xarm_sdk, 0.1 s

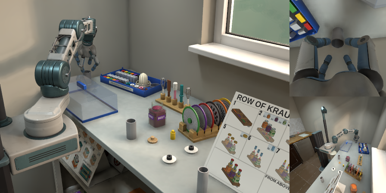R 541 582 105, 6 35 -93, -58 77 25, 64, tips 0 -42 158, 42 0 158, 0 42 158, -42 0 158. Base. Camera -302 -1128 701, 55 74 -39, 80 -60 -1
arm.set_servo_cartesian([541.5, 582.2, 105.3, 164.8, 14.8, -146.8])
arm.set_gripper_position(342)
arm.move_thumb(0.0, -41.6, 158.1)
arm.move_index(41.6, 0.0, 157.9)
arm.move_middle(0.0, 41.9, 157.8)
arm.move_ring(-42.0, 0.0, 157.7)
base.move(0.0, 0.0, 0.0)

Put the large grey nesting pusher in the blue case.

arm.set_servo_cartesian([541.4, 583.1, 83.3, 164.8, 14.8, -146.5])
arm.set_gripper_position(343)
arm.move_index(42.2, 0.0, 157.8)
arm.move_middle(0.0, 42.8, 157.7)
arm.move_ring(-43.0, 0.0, 157.6)
